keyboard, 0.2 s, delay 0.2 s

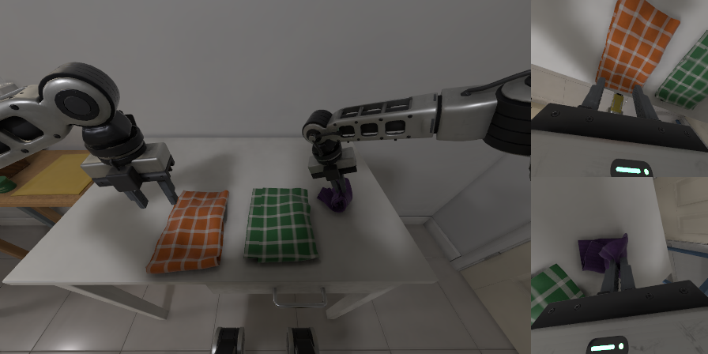R 219 388 344, 47 88 -11, 84 -48 -25, 6. L -223 291 226, 0 100 0, 99 0 16, 49. Base. Head 0 45. Camera 594, 0 71 71, 100 0 0

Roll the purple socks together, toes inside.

R> a8 f12 w3 k1 q4 l4 z18
